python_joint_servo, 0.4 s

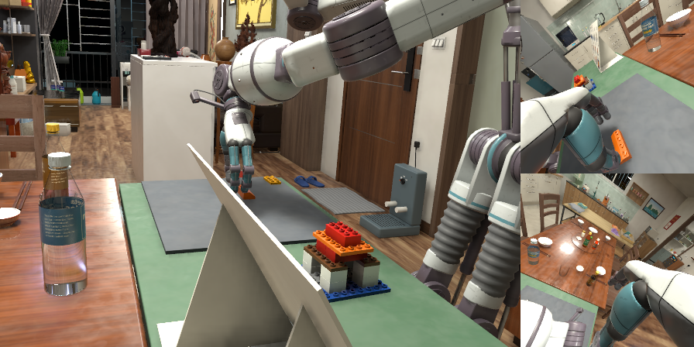R joints 74 47 -47 119 54 -101 53, 640 -188 513, 0 -1 -100, 100 0 0, 119, tips 21 -14 152, 30 130 154, 6 130 155. L joints 71 4 -93 71 57 -115 166, 613 -60 81, -1 2 -100, 12 -99 -2, 68, tips 22 -13 153, 34 -102 155, 9 -102 155. Torso joints 566. Camera 779 1088 398, -19 -95 -25, -98 18 5
right.servo_j([1.298, 0.813, -0.812, 2.077, 0.944, -1.766, 0.928])
right.gripper.move(0.119)
right.move_thumb(0.021, -0.014, 0.152)
right.move_index(0.030, 0.130, 0.154)
right.move_middle(0.006, 0.130, 0.155)
left.servo_j([1.232, 0.073, -1.617, 1.246, 0.998, -2.007, 2.902])
left.gripper.move(0.068)
left.move_thumb(0.022, -0.013, 0.153)
left.move_index(0.034, -0.102, 0.155)
left.move_middle(0.009, -0.102, 0.155)
torso.move(0.566)

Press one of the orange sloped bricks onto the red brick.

right.servo_j([1.297, 0.815, -0.811, 2.077, 0.945, -1.764, 0.928])
left.servo_j([1.210, 0.040, -1.617, 1.180, 0.975, -1.974, 2.896])
left.move_thumb(0.022, -0.014, 0.153)
left.move_middle(0.009, -0.101, 0.154)
